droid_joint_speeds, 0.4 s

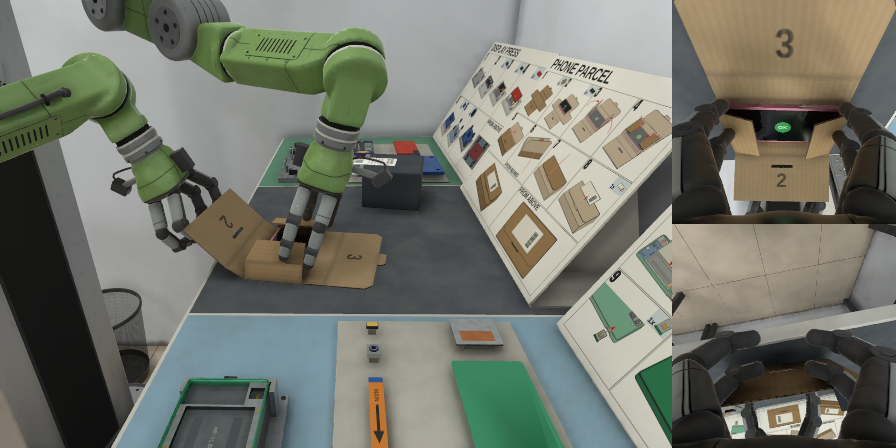R joints -61 -32 10 123 133 98 119, 277 8 848, 41 16 -90, -7 99 15, 42, tips 19 -29 131, 18 29 131, -18 29 131, -18 -29 131. L joints -24 2 61 24 140 129 -112, 446 7 856, -28 0 -96, 0 -100 0, 117, tips 18 66 147, 18 -66 147, -18 -65 147, -18 66 147. Torso joints 773. Base. Camera 603 -586 1160, -17 89 -42, 98 18 -2

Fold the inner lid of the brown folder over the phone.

[0.51, 0.17, 0.12, -0.07, 0.18, 0.09, -0.57, 0.66, 0.000, 0.000, 0.000, 0.000, 0.000, 0.000, 0.000, 0.000, 0.000, 0.000, 0.000, 0.000, 0.02, 0.15, -0.09, -0.12, 0.00, 0.05, -0.05, 0.08, 0.000, 0.000, 0.000, 0.000, 0.000, 0.000, 0.000, -0.002, -0.003, 0.000, 0.000, 0.000, 0.000, 0.000, 0.000, 0.000]
